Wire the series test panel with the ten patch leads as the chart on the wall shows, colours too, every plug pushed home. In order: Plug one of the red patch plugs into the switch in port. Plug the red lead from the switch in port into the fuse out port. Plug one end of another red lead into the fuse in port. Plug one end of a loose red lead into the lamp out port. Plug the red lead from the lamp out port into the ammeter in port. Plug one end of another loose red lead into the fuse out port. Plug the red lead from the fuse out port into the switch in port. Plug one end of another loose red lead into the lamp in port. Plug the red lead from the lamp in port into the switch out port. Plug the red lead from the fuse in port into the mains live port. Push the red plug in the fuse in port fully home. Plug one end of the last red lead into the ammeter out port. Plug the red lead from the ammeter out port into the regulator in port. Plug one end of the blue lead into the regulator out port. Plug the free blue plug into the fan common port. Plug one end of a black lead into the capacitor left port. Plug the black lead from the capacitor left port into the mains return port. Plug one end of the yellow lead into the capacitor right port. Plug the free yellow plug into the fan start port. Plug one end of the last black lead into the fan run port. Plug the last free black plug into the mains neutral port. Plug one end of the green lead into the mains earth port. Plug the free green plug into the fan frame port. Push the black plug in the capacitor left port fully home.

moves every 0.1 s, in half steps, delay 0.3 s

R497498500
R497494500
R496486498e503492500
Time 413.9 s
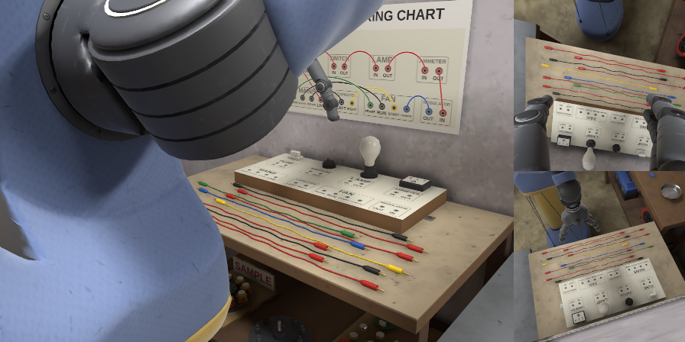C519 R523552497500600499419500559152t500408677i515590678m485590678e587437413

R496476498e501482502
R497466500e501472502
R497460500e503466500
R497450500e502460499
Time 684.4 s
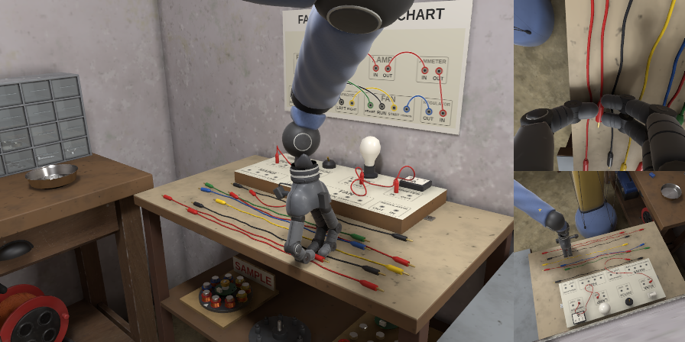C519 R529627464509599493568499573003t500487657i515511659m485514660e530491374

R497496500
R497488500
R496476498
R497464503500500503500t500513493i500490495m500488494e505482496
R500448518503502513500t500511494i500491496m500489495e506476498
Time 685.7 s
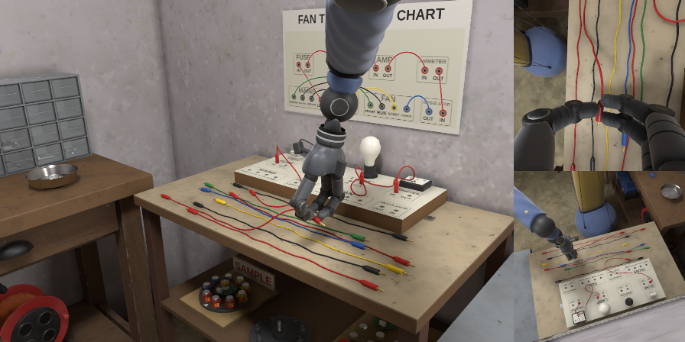C519 R529609485471595510569514571002t500488658i515511660m485514660e532488377

R492482596543518529500e485550497
R487484597546522524500e483556486
R486484598545526520500e475568477
R484486597541530515500
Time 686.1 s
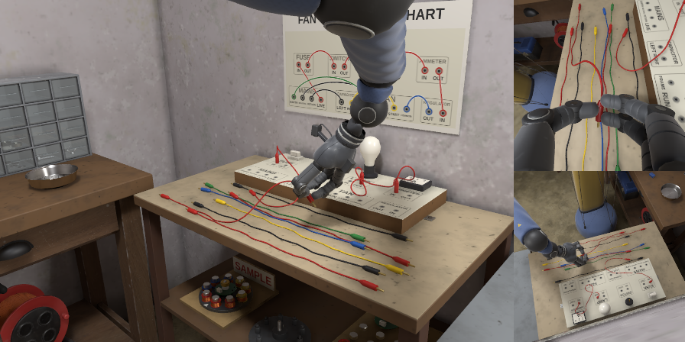C519 R527604507449577538572514568002t500488658i515511660m485513660e529497379

R483488598540534511500
R481488599539538506500
R480488598536540506500
R481488599532542504500
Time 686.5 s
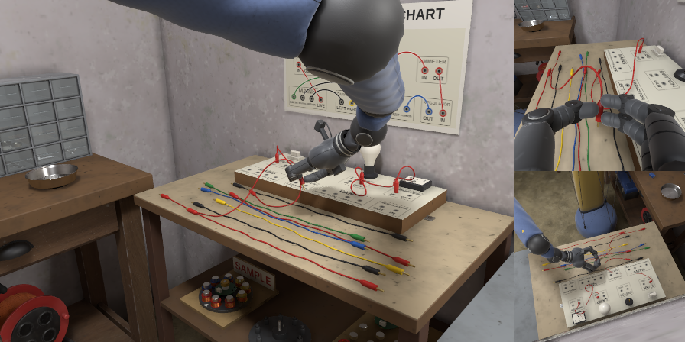C519 R525601527449557564581507559002t500487658i515511660m485513660e526507376

R481490602530546501500e445598515
R482492604527550501500e438598529
R482492604524550501500e428602545
R485494604521552500500e421602561
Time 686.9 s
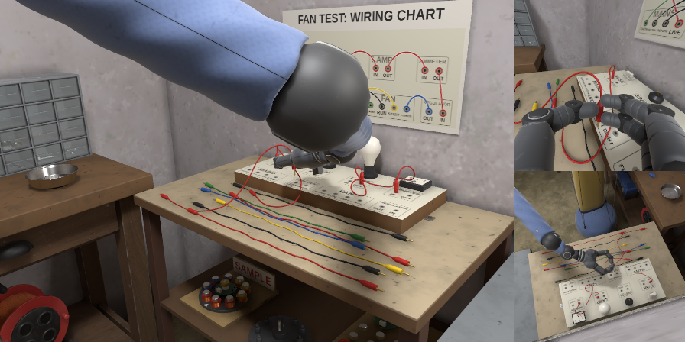C519 R522598550467536587594499535002t500487658i515511660m485514660e516526375

R487498600518554500500e414600578
R491504591516552500500e417584591
R491510586513548500500e417570603
R494518573510542499500e416560602
